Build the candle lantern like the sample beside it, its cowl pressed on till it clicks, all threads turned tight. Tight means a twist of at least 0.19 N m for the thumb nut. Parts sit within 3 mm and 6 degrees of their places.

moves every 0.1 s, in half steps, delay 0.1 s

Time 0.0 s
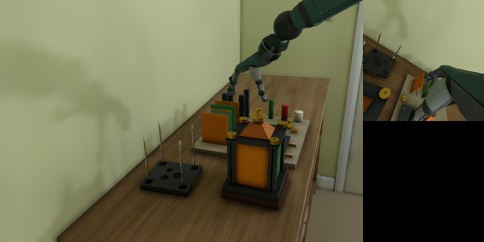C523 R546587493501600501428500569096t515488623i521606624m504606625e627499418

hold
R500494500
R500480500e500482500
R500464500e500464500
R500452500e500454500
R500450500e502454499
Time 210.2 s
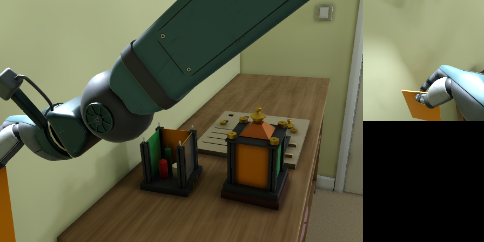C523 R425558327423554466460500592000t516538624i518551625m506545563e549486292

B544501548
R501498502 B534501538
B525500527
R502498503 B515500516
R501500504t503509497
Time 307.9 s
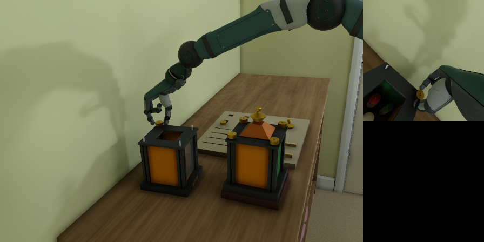C523 R477604492500600500406500535014t508525624i523566626m507544570e584524455

Rt496510500i503491499
Rt506513499i495487497
Rt512516497i491484494
Rt514509499i493488496
Rt514509499i494489496
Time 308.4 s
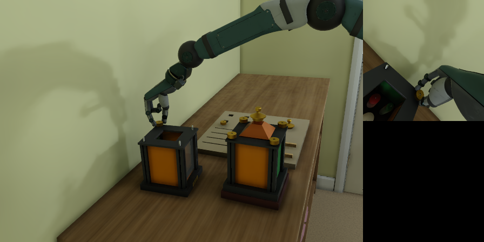C523 R477604492500600500406500535000t502536624i528556625m507544570e584524455

Rt514509498
Rt514510497i494488495
Rt516511496i494488494
Rt516512496i493488494
Rt517514496
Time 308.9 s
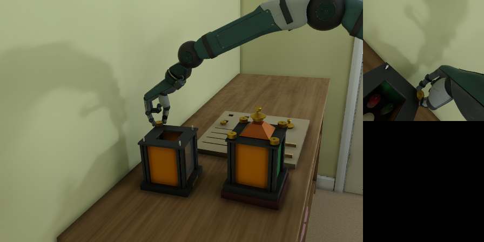C523 R476604491500600500406500535003t503533623i524558626m507544570e584525455

Rt517515495i496486494
hold
Rt511515496i499486495
Rt510506498i498494498
Rt510497500i497504500
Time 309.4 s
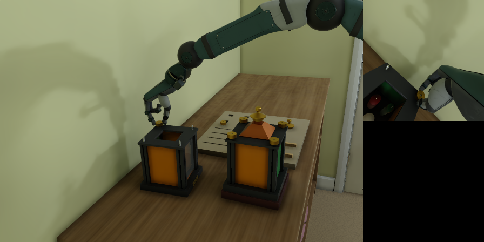C523 R476605491500600500406500535007t506530624i517561626m507544570e584525455

Rt511494501i498507500
Rt508496501
hold
Rt499499500i501501500
hold
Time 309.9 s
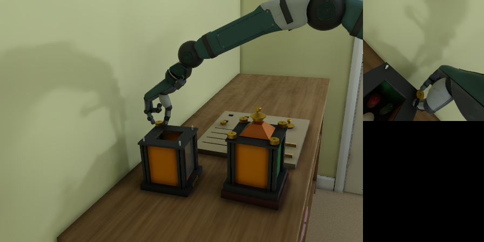C523 R477604492500600500406500535016t515525624i516567626m507544570e584524455

Rt500501500i499500500m500500501
Ri499501500m499499503
hold
Rm499500502
R500490500t499500500m500501502
R500480500
R500468500m500500501
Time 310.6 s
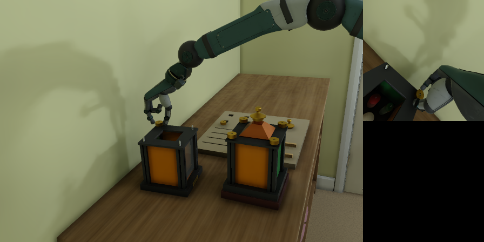C523 R477603492500600500406500535016t515525624i515569626m506544574e584524455

R504464502t500496500i500504500
R531476514500504500500t500493500i500507500
R562496528500508500500
R585512539500510500500
R594522541500512500500
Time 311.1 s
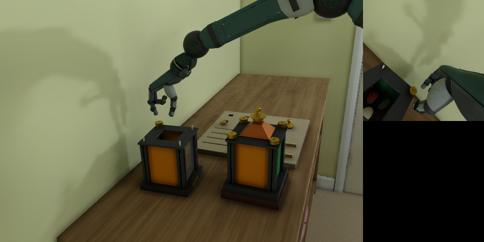C523 R485598496500600500408500539025t515519624i515575626m506543574e591512456

R597528544499514498500
R597528544499514498500
R597526544500514500500
R598526546500514500500
R596526547500514497500
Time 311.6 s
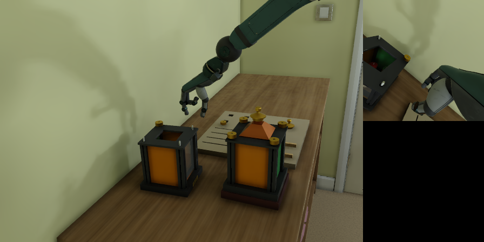C523 R510605507499600500413499550026t515519624i515576626m506543574e602501461

R596528547500514497500
R598526546500516500500
R600526545500518500500
R598526546499518498500
R596528547499518498500
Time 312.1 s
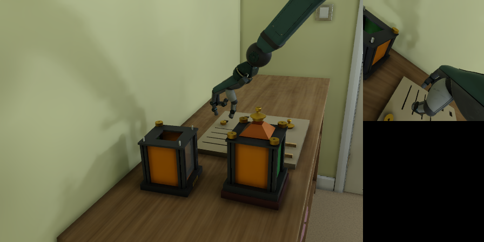C523 R535612518499600500422499562026t515519624i515576626m506543574e611497466

R596526547500518500500
R598526546502518499500
R600528545500520500500
R600528545500520500500
R599526548499520498500
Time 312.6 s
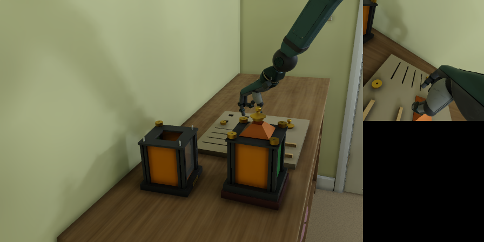C523 R560619530499600500434500575026t515519624i515576626m506543574e619496473

R599526548499520498500
R595530546500520500500
R590532539502520499500
R563536530502514499500
R535540516
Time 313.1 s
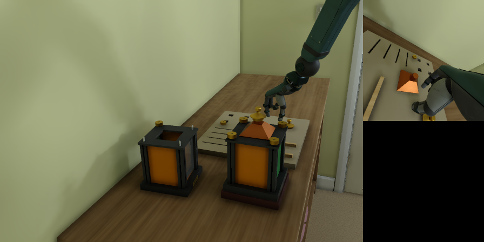C523 R584627541499600500448500586026t515519624i515576626m506543574e625499481

R513528507
hold
R503500500
hold
R500500500
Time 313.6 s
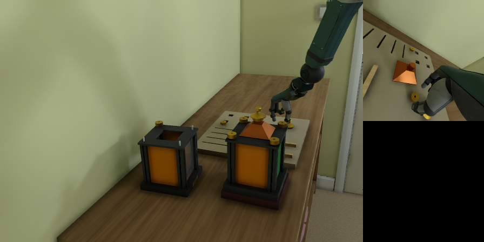C523 R587632542500600500449500586026t515519624i515576626m506543574e625501484

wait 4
R497500500
hold
hold
hold
R500514500
